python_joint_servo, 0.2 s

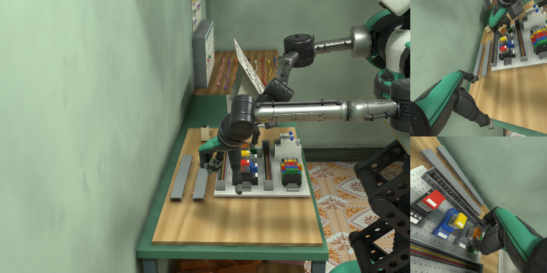R joints 93 4 -96 84 47 -100 78, 520 35 91, -5 -38 -92, 99 -11 -1, 15, tips 14 26 124, 15 66 125, 6 45 63, -10 43 56, -22 42 51. L joints 105 68 -101 74 126 -65 -60, 562 378 150, 1 -1 -100, -54 84 -1, 96, tips 15 12 123, 24 -104 125, 6 -106 125, -10 -40 66, -21 -39 60. Torso joints 231. Base. Camera 501 1375 664, 9 -92 -38, -100 -8 -5
right.servo_j([1.623, 0.063, -1.678, 1.463, 0.824, -1.753, 1.359])
right.gripper.move(0.015)
right.move_thumb(0.014, 0.026, 0.124)
right.move_index(0.015, 0.066, 0.125)
right.move_middle(0.006, 0.045, 0.063)
right.move_ring(-0.010, 0.043, 0.056)
right.move_little(-0.022, 0.042, 0.051)
left.servo_j([1.836, 1.180, -1.759, 1.287, 2.195, -1.135, -1.042])
left.gripper.move(0.096)
left.move_thumb(0.015, 0.012, 0.123)
left.move_index(0.024, -0.104, 0.125)
left.move_middle(0.006, -0.106, 0.125)
left.move_ring(-0.010, -0.040, 0.066)
left.move_little(-0.021, -0.039, 0.060)
torso.move(0.231)
base.move(0.000, 0.000, 0.000)

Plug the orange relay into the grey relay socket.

right.servo_j([1.644, 0.070, -1.656, 1.472, 0.838, -1.774, 1.343])
right.gripper.move(0.021)
right.move_thumb(0.014, 0.020, 0.124)
right.move_index(0.015, 0.072, 0.125)
right.move_middle(0.006, 0.044, 0.065)
right.move_ring(-0.010, 0.042, 0.057)
right.move_little(-0.022, 0.041, 0.052)
left.servo_j([1.836, 1.180, -1.759, 1.288, 2.195, -1.135, -1.042])
left.move_index(0.024, -0.106, 0.124)
left.move_middle(0.006, -0.107, 0.125)
left.move_ring(-0.010, -0.040, 0.065)
